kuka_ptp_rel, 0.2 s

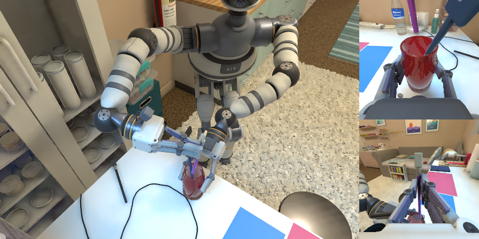R joints 150 30 -5 52 69 -84 73, 602 -266 268, 42 89 -15, 90 -43 -3, 7. L joints 110 -16 75 56 -154 -32 79, 587 -266 73, 71 -60 -37, -64 -76 0, 65. Torso joints 373. Camera 929 -340 734, -67 8 -74, 15 99 -3

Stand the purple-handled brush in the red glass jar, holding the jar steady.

R: PTP_REL {A1 -1.85, A2 0.97, A3 0.71, A4 1.65, A5 -0.07, A6 0.60, A7 -3.83}
R: GRIP(0.4)
L: GRIP(56.0)
